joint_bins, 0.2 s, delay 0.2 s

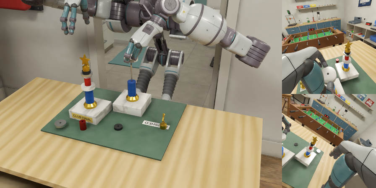R joints 152 50 -77 120 -94 97 -111, 637 -136 1168, 0 0 -100, 100 0 0, 119, tips 21 -14 152, 30 130 154, 6 130 155. L joints 117 54 -52 121 76 -83 70, 699 134 1074, 0 -41 -91, -100 0 0, 31, tips 24 -23 136, 24 -93 137, 9 -55 79. Torso joints 273. Camera 1710 581 1558, -80 -32 -51, -36 93 -1

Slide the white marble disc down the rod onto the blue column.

128 128 128 128 128 128 128 255 128 128 128 128 128 128 128 128 128 126 129 128 129 127 129 128 34 128 128 128 128 128 128 128 128 128 128
